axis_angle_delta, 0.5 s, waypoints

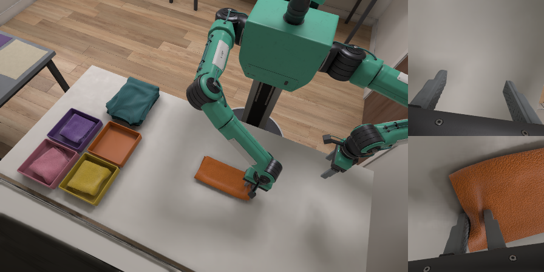R 557 92 20, 1 -16 -99, -2 -99 16, 22. L 435 327 203, 8 -10 -99, -99 9 -9, 79. Base. Camera 973 8 1049, -47 -17 -86, -40 92 4

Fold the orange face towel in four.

right position: 0.0 1.1 -0.1; rotation: 1.00 0.03 -0.01 2.2; gripper: 5.0
left position: 0.0 0.0 0.0; rotation: 0.12 -0.89 -0.44 0.2
base: 0.0 -0.1 0.0
